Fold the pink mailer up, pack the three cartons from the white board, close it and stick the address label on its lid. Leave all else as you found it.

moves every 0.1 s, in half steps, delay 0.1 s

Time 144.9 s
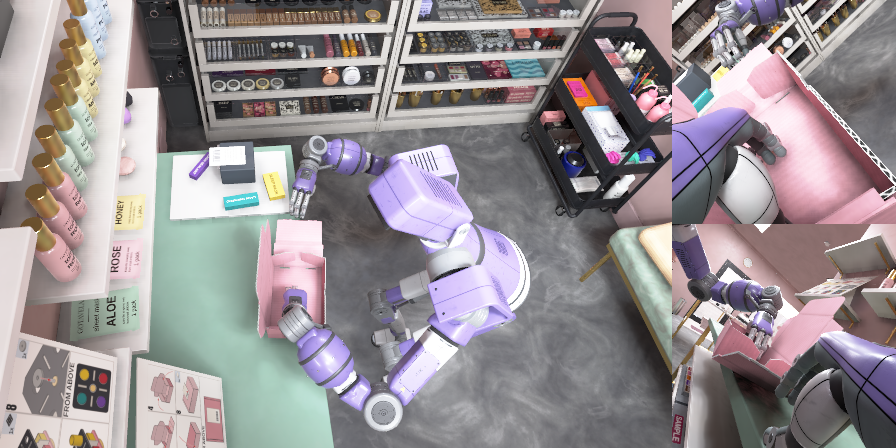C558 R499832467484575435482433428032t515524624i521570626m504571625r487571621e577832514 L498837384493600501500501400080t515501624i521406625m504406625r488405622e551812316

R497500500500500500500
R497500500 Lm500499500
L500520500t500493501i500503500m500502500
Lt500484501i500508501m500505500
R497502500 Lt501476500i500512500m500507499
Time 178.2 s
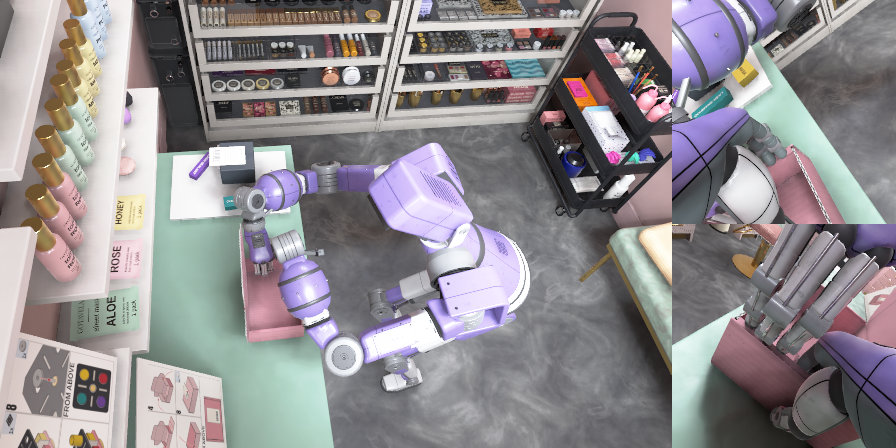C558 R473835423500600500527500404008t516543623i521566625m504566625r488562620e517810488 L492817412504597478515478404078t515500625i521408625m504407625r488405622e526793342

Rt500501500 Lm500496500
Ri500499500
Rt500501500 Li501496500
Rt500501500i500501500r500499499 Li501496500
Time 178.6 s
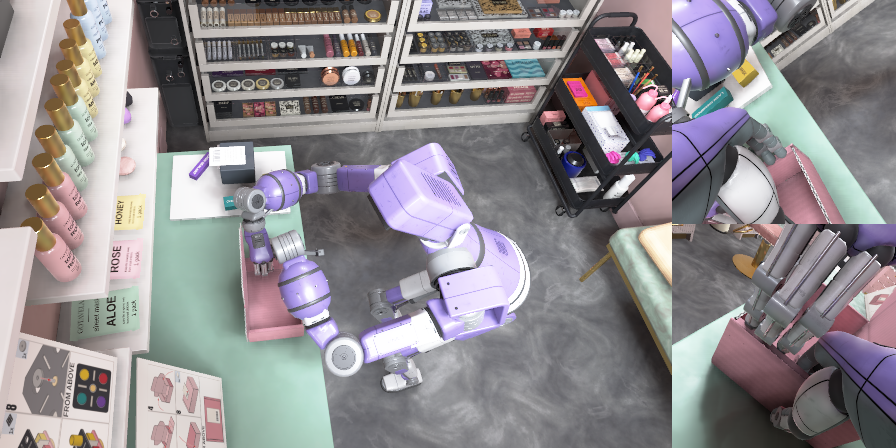C558 R473835423500600500527500404008t516543623i521566625m504566625r487564621e517810488 L492817412504598478515478404079t515500625i521407626m504406625r488405622e526793342

Rt500499500m500501500r500500499 Lm500497500
Rt500498500i500502500m500502500r500502500 Li501496499
Rt500498499i500503500m500503500r500503500 Lm499498500
Rt500497500i500503500m500504500r500504500
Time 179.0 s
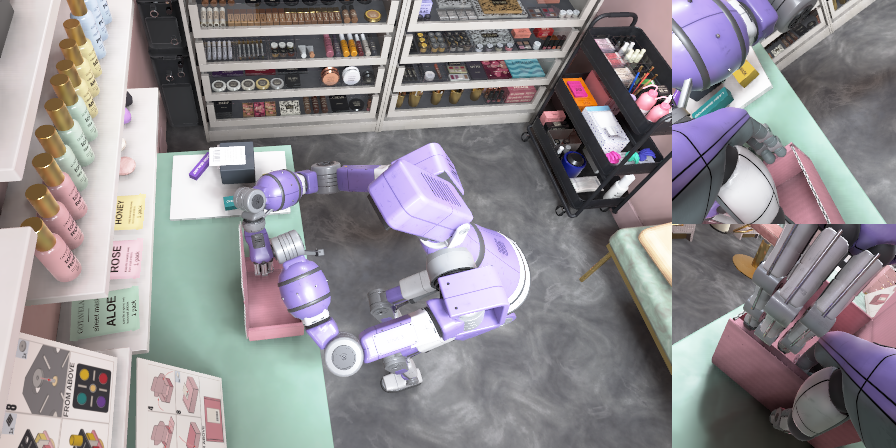C558 R473836423500600500527500404011t516541624i521568625m504567625r487565621e517810488 L492817412503598478515478404081t515500625i521405625m504405625r488405622e526793342

Rt500487500i500507500m500507500r500507500 L502514499
Rt500485501i500505500m500505500r500505501 Li500499500
Rt500487501i500502501m500501501r500502501
Rt500493501i500498501m500498501 Li500500501m500500501
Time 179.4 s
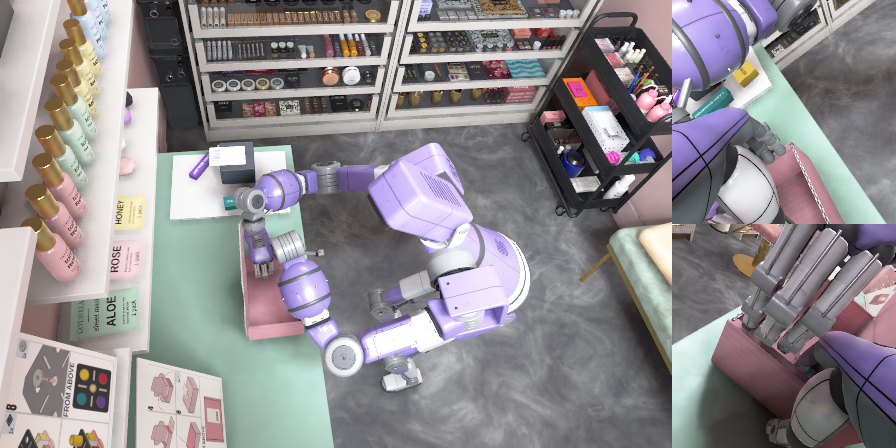C558 R473836423500600500527500404030t515529624i521574625m504574625r487571621e517810488 L492817412503598478515478404082t515500625i521403625m504404625r488405622e526793342

Rt500496500i500497500m500497500 Li501501501
Ri500497500
Li501501500m501500500
hold
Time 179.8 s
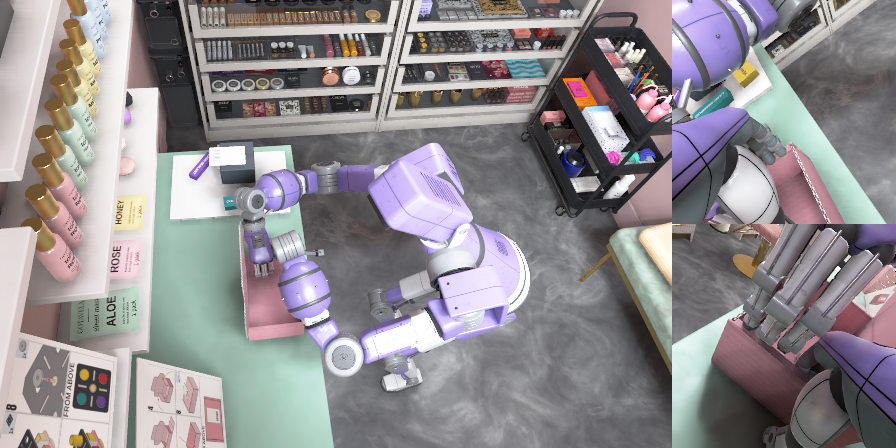C558 R473836423500600500527500404032t515524624i521571626m504571625r487570622e517810488 L492817412503598478515478404080t515500625i521405626m504405626r488405622e526793342

hold
hold
hold
R498472501 L502490499494502499500t500504500i500495500m500494499r500496500
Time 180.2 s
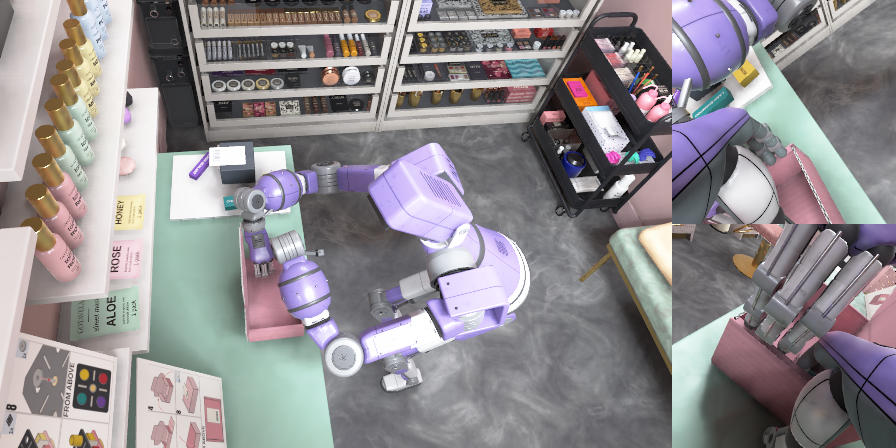C558 R473836423500600500527500404032t515523624i521570626m504571625r487570622e517810488 L492817412504598478515478404079t515500625i521406626m504407626r488405622e526793342

R498444501 L501472492497504500500t500509499i500489499m500487499r500492500
R500434500 L498476453509504505500t500511498m500487499r500492500
R502436499 L499498409523502510500i500493499m500493500r500493500
R500440497 L500512388532500511500t500504499r500495500
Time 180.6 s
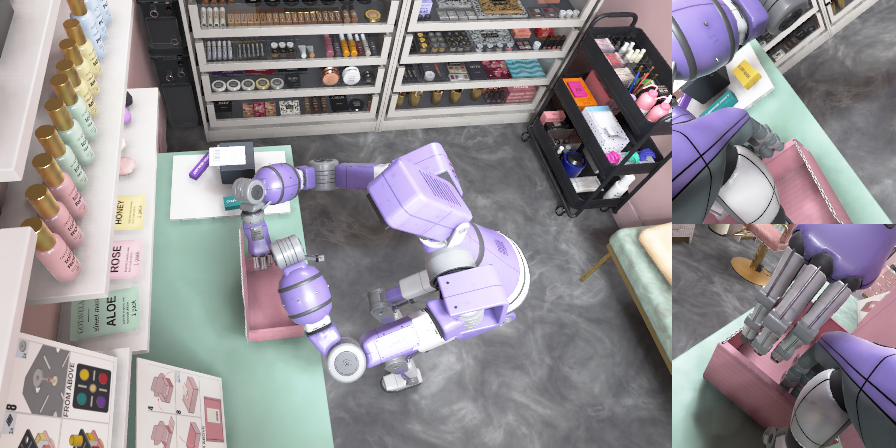C558 R473824423500600500527500404032t515523624i521570626m504571625r487570622e515806487 L491814405501599483514483402096t515510623i521396625m504394625r488397622e528793338

R500444503 L499516393530500509500i500499500
R497462525486506498500 L495526433518502506500
R494482551473514496500 L488536476
R491494566467516493500 L482542499500500500500
